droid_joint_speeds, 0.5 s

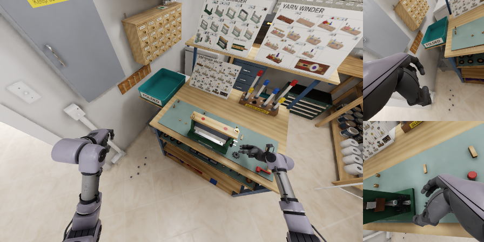R joints 8 33 81 61 -58 61, 536 -394 90, 25 84 -47, 61 -52 -60, 62, tips 15 8 125, 24 85 125, 5 85 125, -11 40 66, -27 38 60. L joints 13 21 126 13 -99 17, 487 357 290, 4 3 -100, -99 -14 -4, 17, tips 16 -24 108, 23 -69 110, 5 -44 74, -11 -40 66, -27 -38 60. Torso joints 649. Base. Head 0 55. Camera 232 0 852, 57 0 -82, 0 -100 0

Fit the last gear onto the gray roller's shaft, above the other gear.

[-0.01, -0.12, 0.20, -0.62, -0.18, -0.22, 0.36, 0.000, 0.000, 0.000, 0.000, 0.000, 0.000, 0.000, 0.000, 0.000, 0.000, 0.000, 0.000, 0.000, 0.000, 0.000, 0.00, 0.00, 0.00, 0.00, 0.00, 0.00, 0.82, 0.000, 0.000, 0.000, 0.000, 0.000, 0.000, 0.000, 0.000, 0.000, 0.000, 0.000, 0.000, 0.000, 0.000, 0.000, 0.000, 0.000, 0.000, 0.000, 0.00, 0.00]
